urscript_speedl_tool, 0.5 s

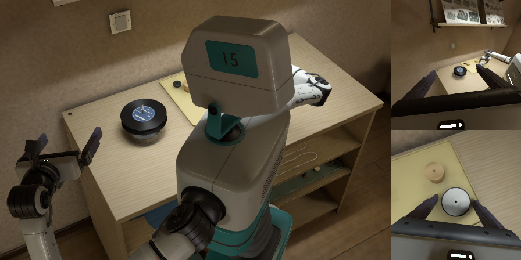R 221 1260 1539, 2 92 39, 100 0 -5, 112. L -304 798 772, 7 30 95, 98 -18 -1, 128. Base. Camera 2114, 0 71 70, 100 1 0

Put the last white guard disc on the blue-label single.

speedl(in_tool([0.001, 0.000, 0.002, 0.00, 0.00, 0.00]), a=5) # right
rq_move(96) # right
speedl(in_tool([0.000, 0.000, 0.000, 0.00, 0.00, 0.00]), a=5) # left
rq_move(0) # left
set_base([0.000, 0.000, 0.000])
